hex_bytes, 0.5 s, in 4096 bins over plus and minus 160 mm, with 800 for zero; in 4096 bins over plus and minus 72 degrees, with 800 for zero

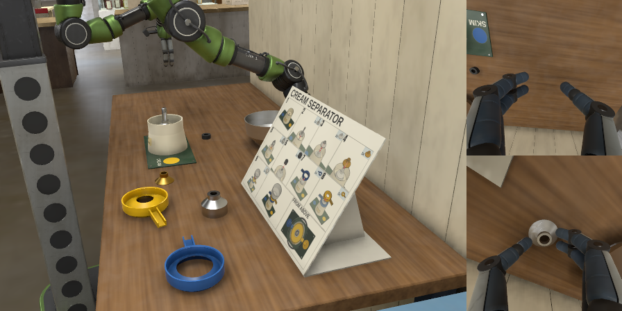R 192 513 1233, -6 100 4, -81 -7 58, 37, tips 0 -28 145, 12 26 147, -12 26 146. L -273 313 1739, 0 100 0, -26 0 97, 50, tips 0 34 145, 12 -32 147, -12 -32 147. Base. Camera 545, -1 39 92, 100 4 0

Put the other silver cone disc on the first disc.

7F87FE8198087FA811D4D8008378008007AE8008007BD8008048017FF8008008009A4800800800800800800800800800800800800
